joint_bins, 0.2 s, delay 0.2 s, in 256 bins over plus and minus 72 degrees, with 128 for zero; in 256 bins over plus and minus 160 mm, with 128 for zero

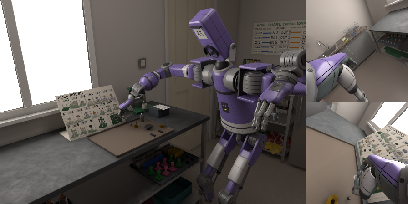R joints 109 85 -103 100 60 -39 42, 492 -459 69, 0 0 -100, 98 -19 0, 5, tips 18 32 107, 18 61 109, 7 44 68, -10 41 60. L joints 114 114 -59 122 97 -78 16, 329 452 321, 0 0 -100, -100 -9 0, 96, tips 15 12 123, 21 -106 124, 4 -106 125, -13 -107 122. Torso joints 431. Base. Camera 980 881 611, -44 -85 -29, -88 47 -3

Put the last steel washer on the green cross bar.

129 133 130 128 133 127 121 5 128 128 128 128 128 128 128 128 128 128 128 128 128 128 128 128 128 128 128 255 128 128 128 128 128 128 128 128 128 128 128 128 128 128 128 128
